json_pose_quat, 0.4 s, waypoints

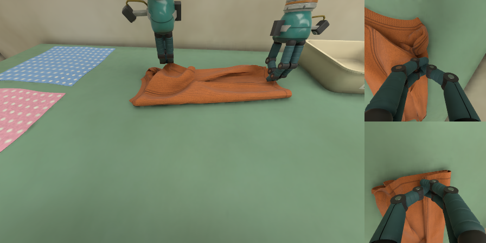R 541 -269 32, -24 -2 -97, -97 -8 24, 0, tips 0 0 143, 12 -2 144, -12 1 145. L 586 46 64, 25 1 -97, 97 6 25, 0, tips 0 -2 144, 12 -1 146, -12 0 145. Base. Head 0 49. Camera 186 0 235, 66 0 -75, 0 -100 0
{"right": {"position": [0.541, -0.269, 0.032], "rotation": [0.090, 0.729, -0.674, -0.081], "gripper": 0.000, "thumb": [0.000, 0.000, 0.143], "index": [0.012, -0.002, 0.144], "middle": [-0.012, 0.001, 0.145]}, "left": {"position": [0.586, 0.046, 0.064], "rotation": [0.087, 0.679, 0.724, 0.089], "gripper": 0.000, "thumb": [0.000, -0.002, 0.144], "index": [0.012, -0.001, 0.146], "middle": [-0.012, 0.000, 0.145]}, "base": [0.000, 0.000, 0.000], "head": [0.001, 0.851]}

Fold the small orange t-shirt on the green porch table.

{"right": {"position": [0.544, -0.269, 0.029], "thumb": [0.000, 0.015, 0.134], "index": [0.012, -0.011, 0.139], "middle": [-0.012, -0.011, 0.138]}, "left": {"position": [0.590, 0.046, 0.050], "rotation": [0.090, 0.678, 0.723, 0.096], "thumb": [0.000, -0.019, 0.133], "index": [0.012, 0.013, 0.138], "middle": [-0.012, 0.014, 0.138]}}
